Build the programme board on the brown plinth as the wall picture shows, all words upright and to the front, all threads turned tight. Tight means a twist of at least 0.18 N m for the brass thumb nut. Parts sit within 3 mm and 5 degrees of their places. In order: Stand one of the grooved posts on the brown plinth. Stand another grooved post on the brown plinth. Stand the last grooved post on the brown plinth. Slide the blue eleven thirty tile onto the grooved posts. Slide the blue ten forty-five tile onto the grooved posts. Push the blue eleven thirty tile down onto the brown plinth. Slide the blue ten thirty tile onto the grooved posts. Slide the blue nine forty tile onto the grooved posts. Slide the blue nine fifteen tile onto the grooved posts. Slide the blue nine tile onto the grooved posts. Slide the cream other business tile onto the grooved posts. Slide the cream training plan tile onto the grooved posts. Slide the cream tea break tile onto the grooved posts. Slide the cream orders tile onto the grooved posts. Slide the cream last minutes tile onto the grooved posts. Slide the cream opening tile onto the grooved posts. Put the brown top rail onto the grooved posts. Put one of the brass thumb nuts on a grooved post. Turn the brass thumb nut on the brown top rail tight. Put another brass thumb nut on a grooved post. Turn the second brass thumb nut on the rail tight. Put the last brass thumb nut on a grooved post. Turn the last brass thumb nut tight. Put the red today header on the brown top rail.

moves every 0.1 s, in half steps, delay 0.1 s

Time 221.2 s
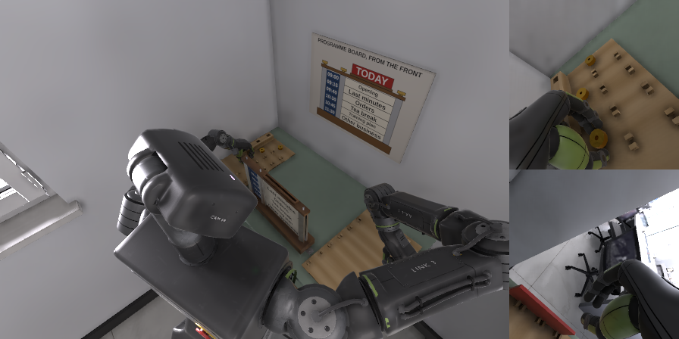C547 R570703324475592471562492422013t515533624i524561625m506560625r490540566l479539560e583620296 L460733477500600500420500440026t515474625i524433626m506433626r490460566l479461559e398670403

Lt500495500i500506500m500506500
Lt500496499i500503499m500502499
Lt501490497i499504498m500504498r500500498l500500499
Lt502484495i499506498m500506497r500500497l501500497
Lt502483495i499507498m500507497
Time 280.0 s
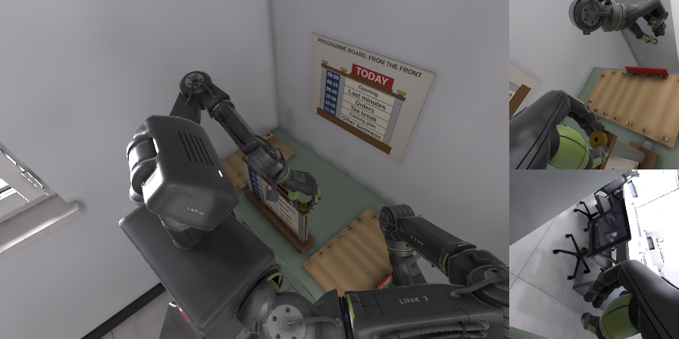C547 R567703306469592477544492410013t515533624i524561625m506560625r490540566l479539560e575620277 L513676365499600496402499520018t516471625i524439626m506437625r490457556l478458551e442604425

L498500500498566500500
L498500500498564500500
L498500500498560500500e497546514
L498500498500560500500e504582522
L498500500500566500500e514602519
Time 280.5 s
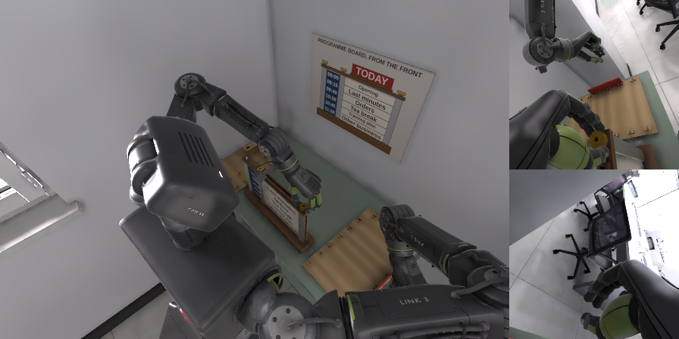C547 R567703306469592477544492410013t515533624i524561625m506560625r490540566l479539560e575620277 L513676365498600497425500566018t516471625i524439626m506437625r490457556l478458551e439612428

L498500500500580500500e529616509
L496500500498592500500
L496500500498594502500
L498500498500588502500t500487496i499508497m500505498
L498500498500566500500t500495499i499503499m500502499
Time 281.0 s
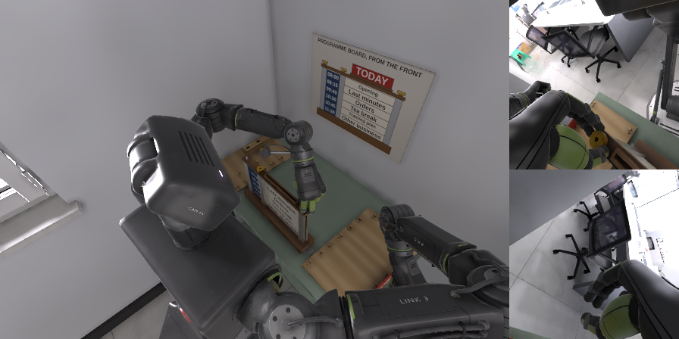C547 R567703306469592477544492410013t515533624i524561625m506560625r490540566l479539560e575620277 L514676365497600499500501600018t516471625i524439626m506437625r490457556l478458551e452630426

L496500498500538500500t500501500i500499500m500499500
L496500500500516500500t500502500i500497500m500497500
L496500500t500504500i500495500m500495500
Lt499505499i500492499m500493500r500502504l500501503
Lt499502499i500494499m500497500r500501504
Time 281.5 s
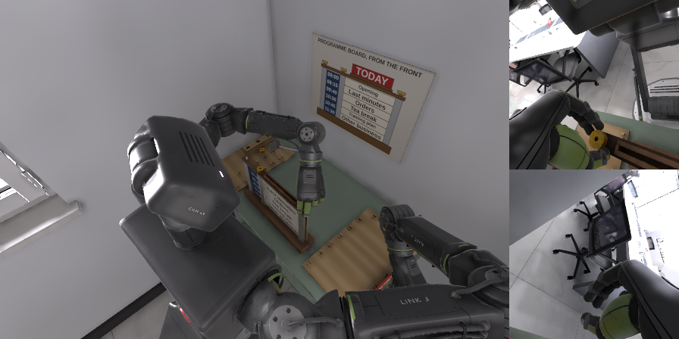C547 R567703306469592477544492410013t515533624i524561625m506560625r490540566l479539560e575620277 L513677365497600499511501599030t516476624i524432625m506431625r490458558l478459552e456632424

Lt499500500i500498500r500502507l501502506
L498492500502468500500
L496488500502428500500i500501500r500500503l500500503
L494488503500410498500r500500502l500500502e431474529
L494490503500406496500r500500502l500500502e432452523
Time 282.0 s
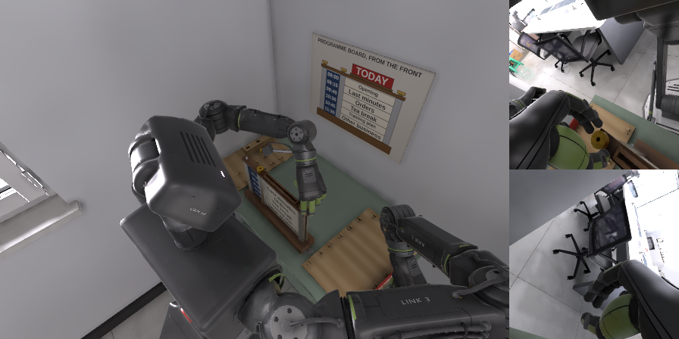C547 R567703306469592477544492410013t515533624i524561625m506560625r490540566l479539560e575620277 L513675365497600499461500592030t515476625i524431625m506431625r490459564l478460558e446629428

L496492500502408496500e445442513
L498496498500418498500r500500502e462450506
L500496498500424498500
L498498498500426500500e496484498
L496498498500422500500e508528503
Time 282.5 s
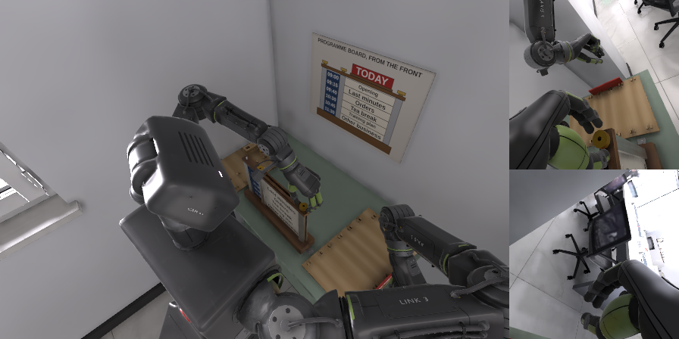C547 R567703306469592477544492410013t515533624i524561625m506560625r490540566l479539560e575620277 L513674365499600499412499548029t515476625i524431625m506431625r490459566l478461559e438617430

L498498500500418498500e528552499
L500498500500414498500
L500498498500406500500
L500498498500396500500t500494500i500505500m500504500
L500500498502388500500
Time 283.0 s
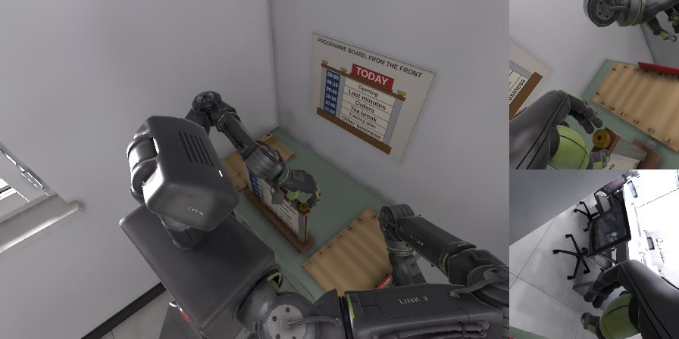C547 R567703307469592477544492410013t515533624i524561625m506560625r490540566l479539560e575620277 L513675365499600497406498466027t515474625i524432625m506432625r490459566l478461559e453622425

L500502496502384500500i500505500m500504500e612478433
L498506496502392502500t500496499i500501500r500500499e595444422
L498510498502412502500t501493498i499502499m500503499r500500497l501500498e565416427
L496506500502478500500t501492497i499502499m500504498e513424467
L494500503500548500500t502490498i499505499m500506498r500500497l501500497
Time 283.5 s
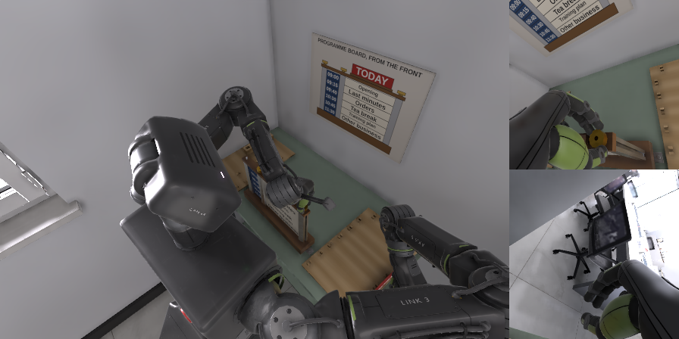C547 R568703306469592477544492410013t515533624i524561625m506560625r490540566l479539560e575620277 L514676364500600499455499411019t515469624i524436625m506435625r490459564l479461558e471608409

L494500505500592502500t502490498m500506498r500500497
L494500505500610502500t500489497i499506498m500506498r500500497l500500498
L496502502500612502500t499488496i499507498m500506498r500500497l500500498
L498502500500610500500
L498500500500598500500t499487496m500506498r500499497l501499498e415516539
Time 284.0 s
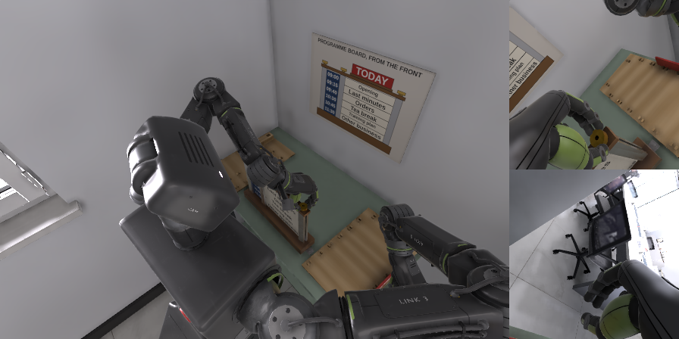C547 R567703306469592477544492410013t515533624i524561625m506560625r490540566l479539560e575620277 L513676365499600499400498495018t516469624i524436625m506436625r490460560l479460554e448611425

L498500502500586500500
L498502502498578500500m500507498r500499498l500499498
L498502502498574500500
L498500502498570500500t498487496r499499498l500499498
L500500500498570500500e505546508
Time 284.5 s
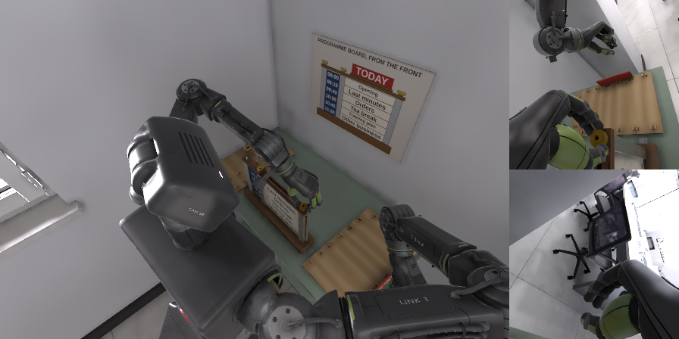C547 R567703306469592477544492410013t515533624i524561625m506560625r490540566l479539560e575620277 L513676365499600499420500561018t516469624i524436625m506436625r490458557l479459551e438613429

L500500500500574500500e517582508
L498500500500582500500e534606501
L498500500500590502500
L498500500498592502500
L498500500498588502500t499489497i499505499m500506498r500499500
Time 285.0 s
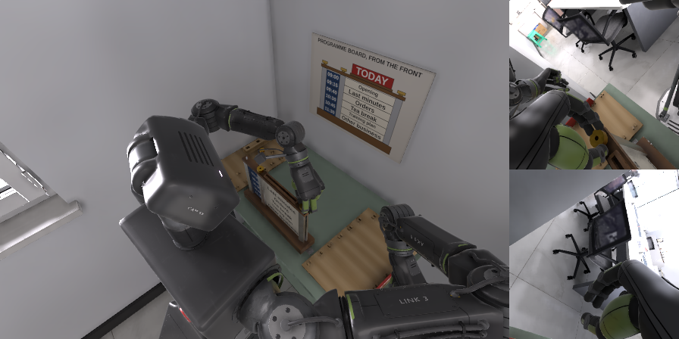C547 R567703306469592477544492410013t515533624i524561625m506560625r490540566l479539560e575620277 L513676366499600499486501599018t515469624i524436625m506436625r490458556l479458551e448632428

L498500498500566502500t500495499i500502499m500503499
L498500498500536502500t500501500i500499500m500499500r500501500
L498496500500484500500t500503500i500497500m500497500r500501500
L496490500502434500500t499503500i500496500m500496500
L494488501502410500500e436478526
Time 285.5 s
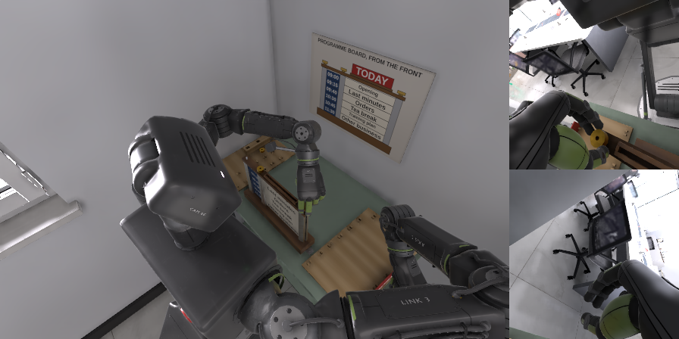C547 R567703306469592477544492410013t515533624i524561625m506560625r490540566l479539560e575620277 L514675366499600500478500597025t515472624i524432625m506432625r490458556l479458551e450633427

L494490499500406498500i500499500e436454522
L496494498500408498500t500501500r500501502l500502502e443448518
L498496498498414498500t500502500r500501506l500502505
L498496498498420498500l500501504
L496500498498420500500i500499500l500500502e496498500
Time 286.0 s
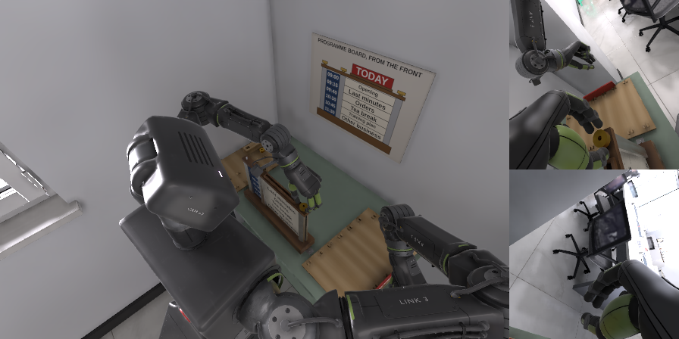C547 R567703306469592477544492410013t515533624i524561625m506560625r490540566l479539560e575620277 L513674365499600499414500552028t515474624i524432625m506431625r490459562l478460555e437622430

L498498498500416500500r500500502l500500502e518526498
L500496498500412500500r500500502
L500496498500406500500r500500502
L500498498500398500500r500500502l501500502
L500500498500392500500t500496500i500504500m500505500r500500502l501501503
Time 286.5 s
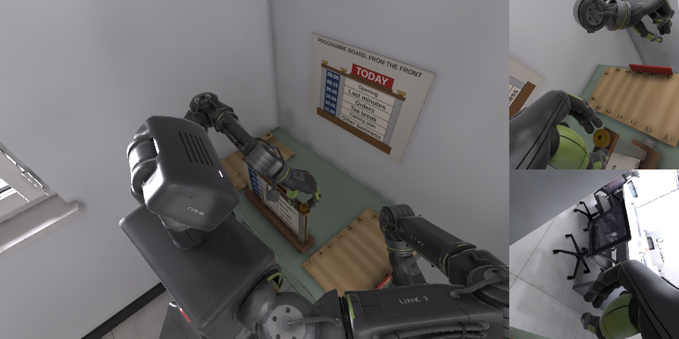C547 R567703306469592477544492410013t515533624i524561625m506560625r490540566l479539560e575620277 L513675365499600498403498478029t515475624i524431625m506431625r490459564l478460557e450624427

L500500498502390500500
L500504498502392500500t500496500i500504500r500500501e602472432
L498508496502396500500i500501500m500501500e585432425
L496508498502428502500t501493498i499502499m500503499r500500499l500499499e550412439
L496504500502500502500t501492498i499503499m500504498r500500497l501500497e498434484
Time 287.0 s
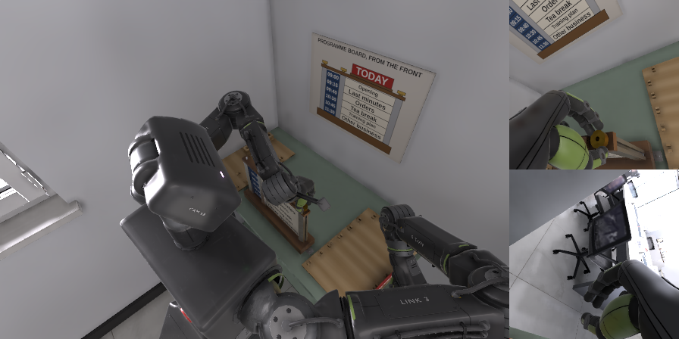C547 R568703306469592477544492410013t515533624i524561625m506560625r490540566l479539560e575620277 L513676364500600498457499410020t515470624i523435625m506435625r490459565l479461559e472612410

L496500502500564502500t501491498i499504499m500506498l501500497e451472535
L494500505500600502500r500500497l501500497
L494500505500612500500t500491498i500505499r500500497l501500497
L496500502500612500500t499490497m500506498
L496500500500606500500t499488497i499506499r500500497l500500498
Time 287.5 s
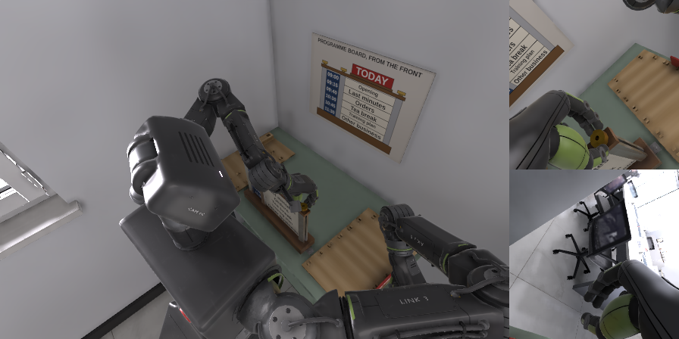C547 R567703307469592477544492410013t515533624i524561625m506560625r490540566l479539560e575620277 L513676365499600498404498472019t517470624i524436625m507436625r490460561l480461555e451611424

L498500500500594500500l500500498
L498500500500582500500m499507498r500499497l500499498
L498500502498576500500t498488496
L498500502498574500500l500499499
L500500502498570500500t498489497m500506498r499499498l500499499
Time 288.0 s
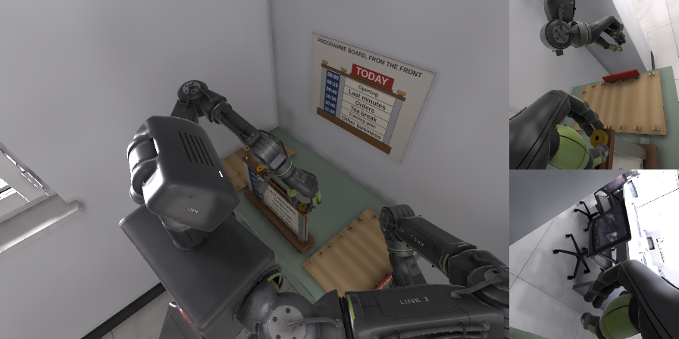C547 R567703306469592477544492410013t515533624i524561625m506560625r490540566l479539560e575620277 L513676365499600499412500548018t516469624i523436625m506436625r490459558l479460552e438614429

L500500502500568500500e509550505
L500500500500576500500t498490497i500505498r500499499l500499499e524590504
L498500500500588502500m500505498r500498499e540604496
L498500502500592502500
L498500500500592500500t498489497m500506498
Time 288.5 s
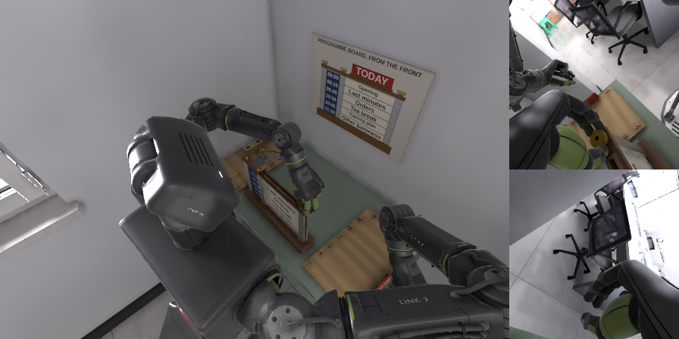C547 R567703307469592477544492410013t515533624i524561625m506560625r490540566l479539560e575620277 L513676366499600499467500594018t516469624i524436625m506436625r490457556l478459551e446632428

L498498498500584500500t499492498i499504499m500505498
L498498498500556500500t500498500i500501500m500502500
L498498500500530500500t500501500i500499500m500499500r500501500
Lt500503500i500497500m500496500
Li500497500
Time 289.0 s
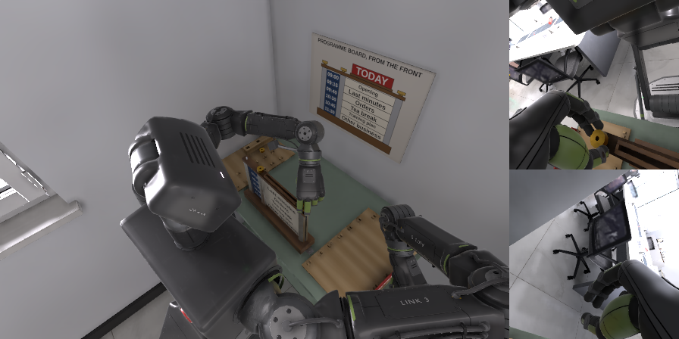C547 R567703306469592477544492410013t515533624i524561625m506560625r490540566l479539560e575620277 L514676366499600499512501599022t516471624i524434625m506435625r490458556l478459551e455635424

Lt500502500
Lt500502500m500498500r500501502l500501501
L498498500500492500500i500499500r500502506l500502505
L498494500502456500500t499502500l500501504
L496490500502422498500e438478528
L494488501500408498500r500500502l501501503
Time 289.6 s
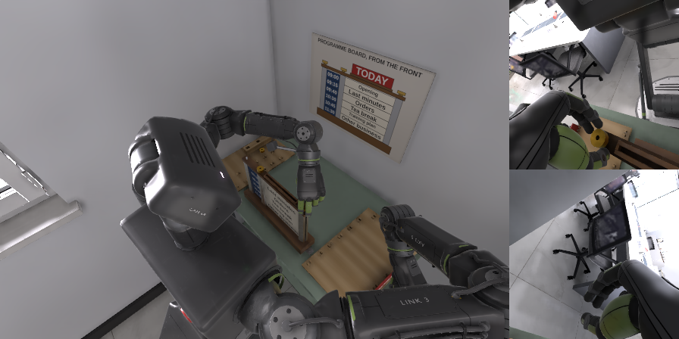C547 R568703306469592477544492410013t515533624i524561625m506560625r490540566l479539560e575620277 L514676366499600500481500598028t515475624i524432625m506431625r490460562l478460555e449633427

L494490499500406498500r500500502e438460522
L496494498500410498500r500500502l501501503e453452513
L498496498498416498500r500500502
L498500496498420500500m501500500r500500502
L498498496500420500500r500500502l500500501e506510499
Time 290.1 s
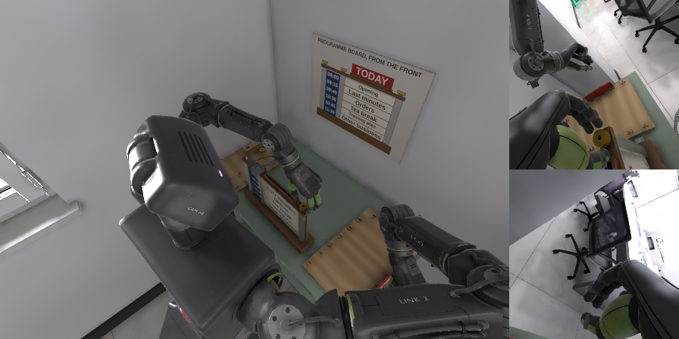C547 R567703306469592477544492410013t515533624i524561625m506560625r490540566l479539560e575620277 L513674366499600499420500560029t515475624i524432625m506431625r490460564l479461558e438622430

L498498498500416500500e526540495
L498498500500410498500
L498496500500404498500
L500498498500396500500t500498500i500501500m500502500
L500500496500390500500t500495500i500504500m500505500e609488447
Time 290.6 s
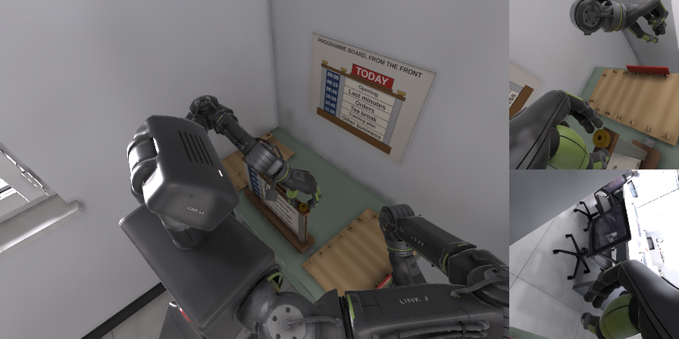C547 R567703307469592477544492410013t515533624i524561625m506560625r490540566l479539560e575620277 L513674365499600498402499482029t515475624i524432625m507431625r490460566l479461559e451626426

L500502498502388500500e610486437
L500504498502392500500i500504500e598460430
L498508498502400502500t500498499i499500500e577424428
L496508500502450502500t501494498i499501499m499503498r500500498l500499498e534424456
L496502502502522500500t501493498m499504498r500500497l501500497e482458506
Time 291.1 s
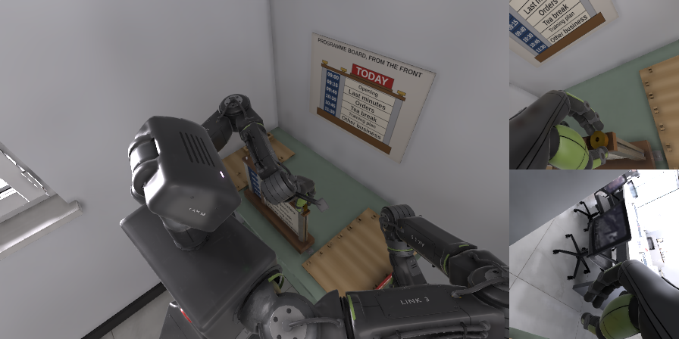C547 R568703306469592477544492410013t515533624i524561625m506560625r490540566l479539560e575620277 L514676365500600498457499410021t515471624i523436625m507434626r490460566l479461559e472614410

L494500505500578502500t501491498i500504499m500506498r500500497l501500497
L494500505500606502500r500500497l501499497e412502565
L496500502500614500500m500505499r500500497l501499498
L496500500500612500500t499490497i499504499m500505498r500500497l500500498e393512557
L496500500500602500500t498488497i499505499m500506498r500500497l500500498
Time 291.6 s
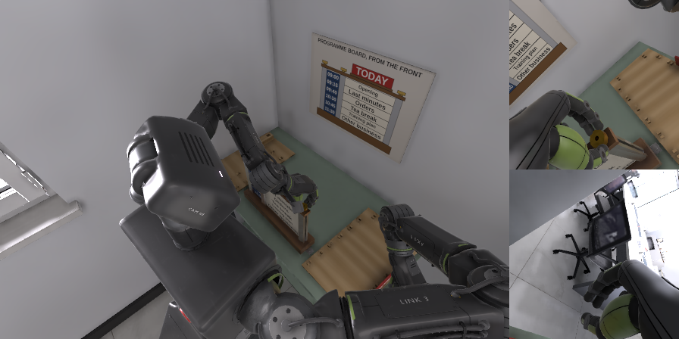C547 R567703307469592477544492410013t515533624i524561625m506560625r490540566l479539560e575620277 L513676365499600499402499478019t517470624i524436625m506436625r490460561l479460554e450613425

L498500502500590500500l500500498
L498500502498580500500i499506499r500499497l500499498
L498500502498576500500
L498500502498574500500
L500500502500572500500r499499499l500499499
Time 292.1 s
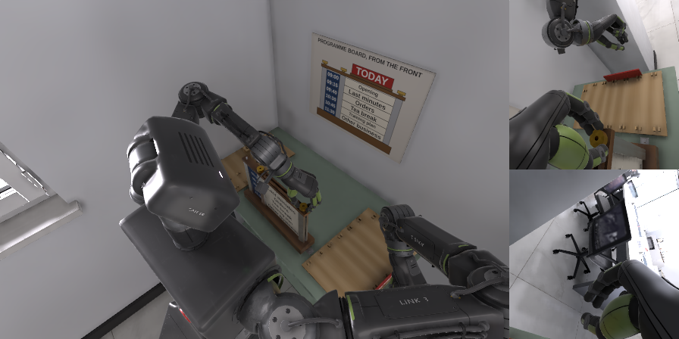C547 R567703306469592477544492410013t515533624i524561625m506560625r490540566l479539560e575620277 L513676365499600499411500546018t516469624i523436625m507436625r490459557l479460552e438615429

L500500502500572500500e513554505
L500500500500580502500e530592501
L498500502498590502500r500498499l500499500e549590489
L498500500498594502500
L500500498500590500500
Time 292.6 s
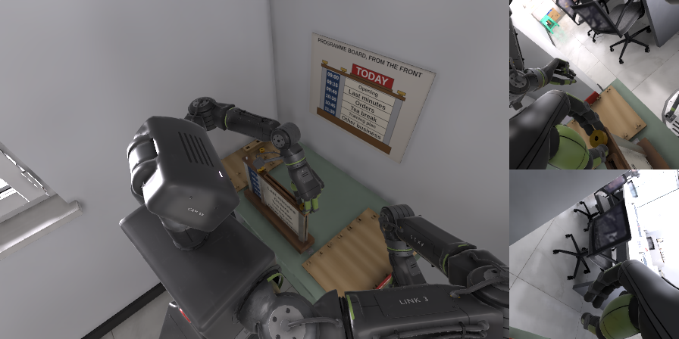C547 R567703307469592477544492410013t515533624i524561625m506560625r490540566l479539560e575620277 L513676366499600499466500594018t516469624i523436625m507435625r490457556l478458551e447632428

L498500498500572500500t499494498i500503499m500503499r500501500
L498498498500546502500t500499500i500499500m500500501
L498496500500500502500t500502500i500498500m500498500
L496492500502448500500t500503500i500496500m500496500
L494490503502416498500e434478529
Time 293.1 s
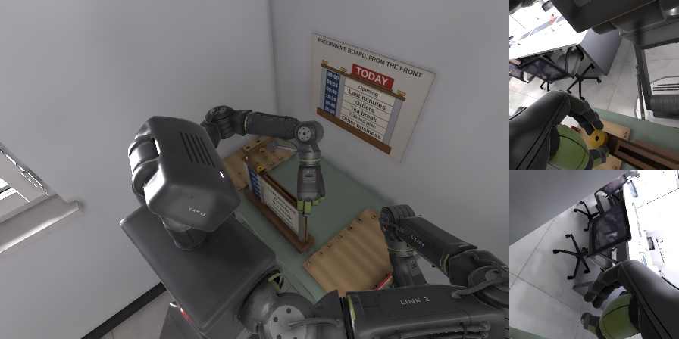C547 R568703306469592477544492410013t515533624i524561625m506560625r490540566l479539560e575620277 L514676366499600500491500600023t516472624i524434625m507433625r490458556l478458551e451634426

L494490501500406498500t500502500e434462527
L496492498500406498500e443450518
L498496498498412500500r500500502l500501501e459452510
L498496498498418500500t500501500l500502503
L498496496500420500500i500499500r500501506l501502506e492490503
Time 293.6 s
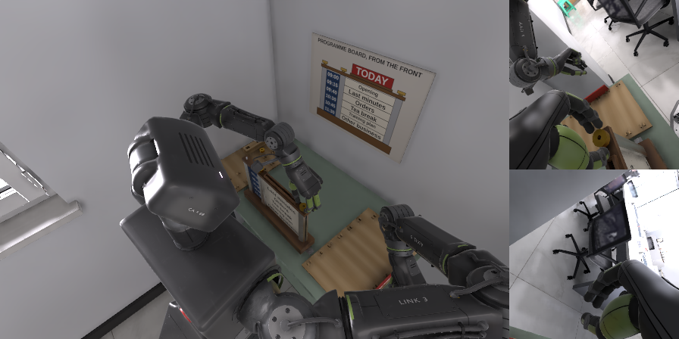C547 R567703306469592477544492410013t515533624i524561625m506560625r490540566l479539560e575620277 L513674366499600499421500561027t516474624i524432625m507431625r490458558l478459552e438622430

L496500496500418500500t499501500r500501504l500501504e510530501
L498498498500414498500l500500502e528532497
L500498500500410498500r500500502l500500502
L500496498500402500500t500501500
L500500498500394500500t500496500i500504500m500505500r500501504l501501503
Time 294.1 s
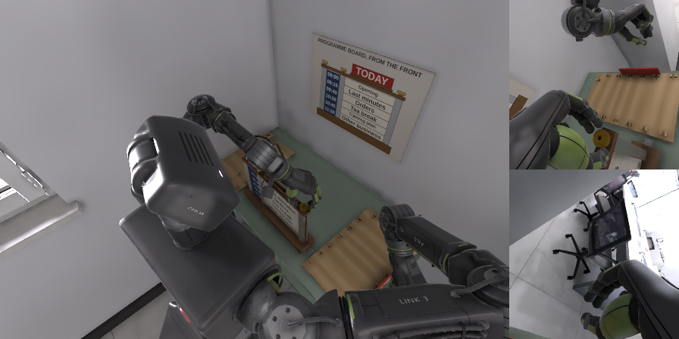C547 R567703307469592477544492410013t515533624i524561625m506560625r490540566l479539560e575620277 L513675365499600498401498484029t515475624i524431625m507431625r490459563l478460558e448626427

L500500498502388500500
L500504498502388500500i500504500e608476433
L498508498502394500500i500501500e589438429
L498508498502412502500t501494499i499502500m499503499r500500499l500500499e564416433
L496504500502478502500t501493498i499502499m499504498r500500497l501500497e515438472
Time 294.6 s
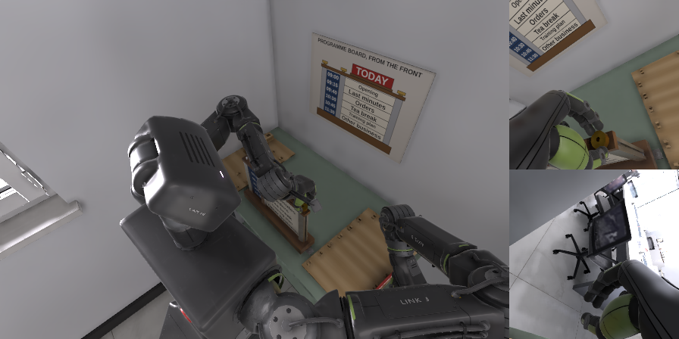C547 R568703306469592477544492410013t515533624i524561625m506560625r490540566l479539560e575620277 L513676365500600498451499413021t515471624i524435625m507435626r490460566l479461560e472615411

L496500502500550502500t501491498i499504499m500506498
L494500505498594502500t501491498i500505499m500506498r500500497l501499497
L494500505500610500500r500500497l501500497e404502566
L494500503500612500500t499489497i500505499m500506498l500500498
L496500500500610500500t499487496i499506498m500506498r500500497l500500498e396510550
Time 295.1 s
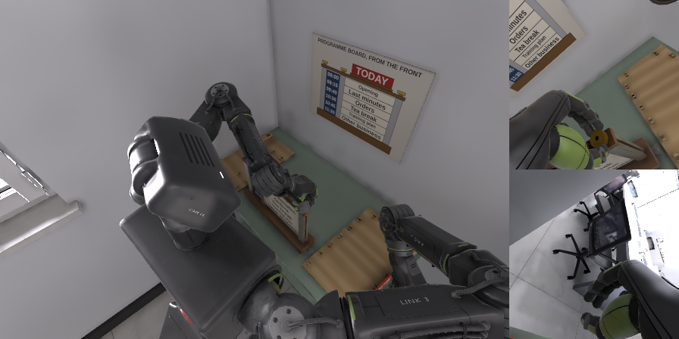C547 R567703307469592477544492410013t515533624i524561625m506560625r490540566l479539560e575620277 L513676365499600498406498466019t517470624i524436625m506436625r490460561l479461555e453612423

L498500500500598500500l500500498
L498500500500584500500r500499497l500499498
L498500502498578500500t498488497m500507498l500499498
L498500502498574500500
L498500502498572498500r499499499l500499499
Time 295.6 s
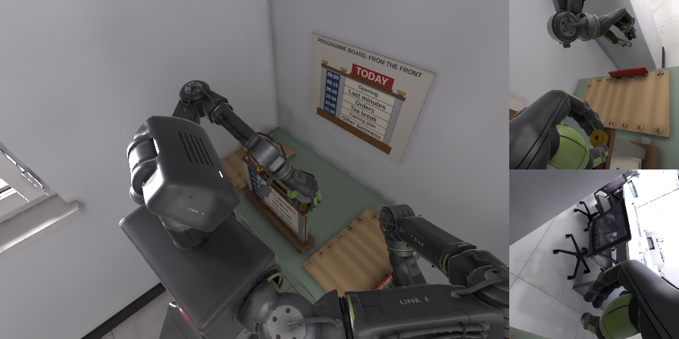C547 R567703306469592477544492410013t515533624i524561625m506560625r490540566l479539560e575620277 L513676365499600499410499544018t516469624i524436625m506436625r490459557l479460552e438614429

L498500500498572500500e503536506
L500500500500576500500e517574506
L500500500500584500500t498489497i499505499m500506498r500499499l500499499e538600498
L498500502500592502500t498490497
L498500500500592502500t498491497i499504499m500505498r500498499
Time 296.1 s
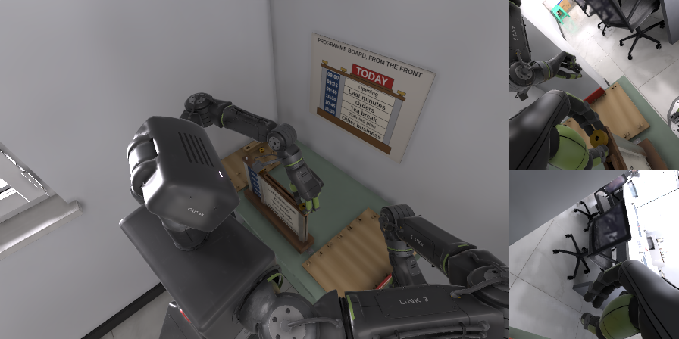C547 R567703307469592477544492410013t515533624i524561625m506560625r490540566l479539560e575620277 L513676366499600499464500593019t515469624i524436625m506436625r490458556l478458551e445631429

L498498500500588500500t499493498i500504499m500504498r500499500
L498498498500564500500t500497499i500501499m500502499
L498498498500534500500t500501500i500499500m500499500r500501500
L496498500500514500500t500502500i500497500m500497500r500501500
Lt499503500i500496500m500496500
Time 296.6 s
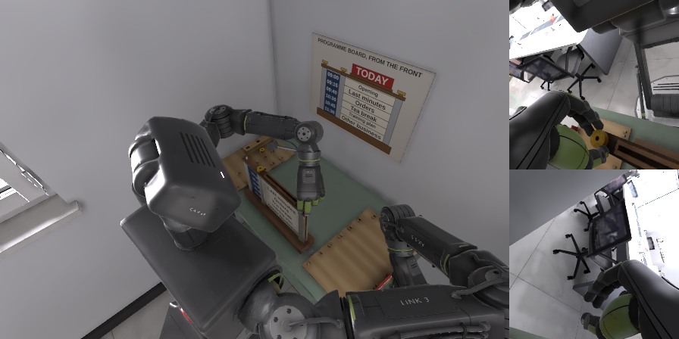C547 R568703306469592477544492410013t515533624i524561625m506560625r490540566l479539560e575620277 L514676366499600499511501599021t516471624i524435625m506435625r490458556l478458551e455634424

Lm500497500
Lt500502500i500499500m500498500r500501502l500501501
L498498500500496500500t500502500r500503503l500502504
L498494500502464500500i500500501r500501505l501503504
L496490500502426500500l501501505
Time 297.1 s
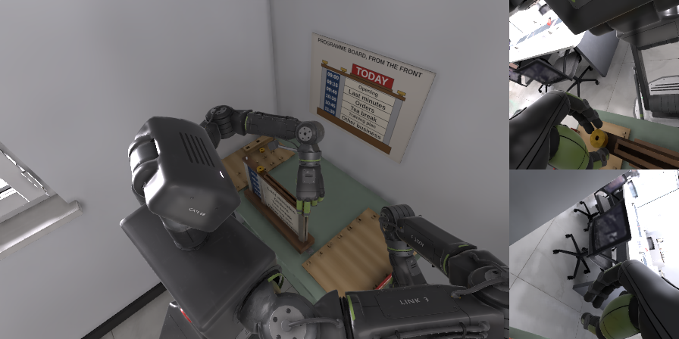C547 R568703306469592477544492410013t515533624i524561625m506560625r490540566l479539560e575620277 L514676366499600500501500600028t515475624i524432625m506431625r490460559l478460554e453634425

L494490501500408498500r500500503e429478529
L494492501500406498500r500500502l500500502e436454522
L496492498500410498500r500500502l500500502e449450515
L498496496498416498500r500500502e465458508
L498498496498420498500r500500502l501500502
